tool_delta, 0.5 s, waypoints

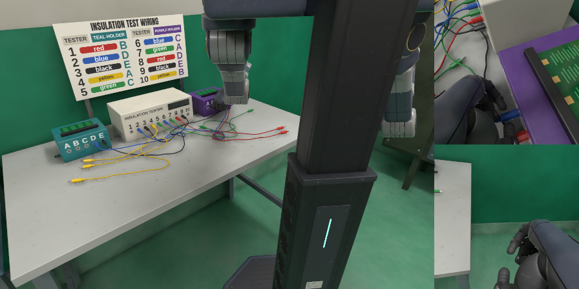R 553 378 1074, -40 91 -6, -14 0 99, 12, tips 17 28 106, 17 66 108, 6 43 74, -10 40 66, -21 39 59. L 1 496 1244, -4 88 48, 75 -29 59, 10, tips 17 -29 107, 18 -65 108, 7 -44 73, -10 -40 63, -22 -39 56. Base. Camera 532, -2 50 87, 100 3 0

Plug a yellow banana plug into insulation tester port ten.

R500501500500500500501i500500500m500500499r500500500l500500500 L501500484501501501503t500502499i500499500m500500501r500500503l501500503 B500500500
